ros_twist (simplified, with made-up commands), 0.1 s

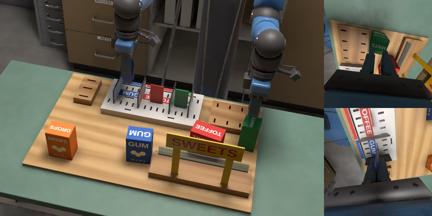R 509 -62 155, 3 0 -100, 96 28 3, 7. L 472 341 156, 7 2 -100, 96 28 7, 20. Base. Camera 1454 537 1078, -64 -32 -70, -49 87 5

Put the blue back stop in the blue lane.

right_twist: {linear: {x: 0.003, y: 0.021, z: -0.115}, angular: {x: -0.02, y: 0.06, z: 0.00}}
right_gripper: {position: 0.000}
left_twist: {linear: {x: 0.000, y: 0.000, z: 0.000}, angular: {x: 0.00, y: 0.00, z: 0.00}}
left_gripper: {position: 0.020}
cmd_vel: {linear: {x: 0.000, y: 0.000}, angular: {z: 0.00}}
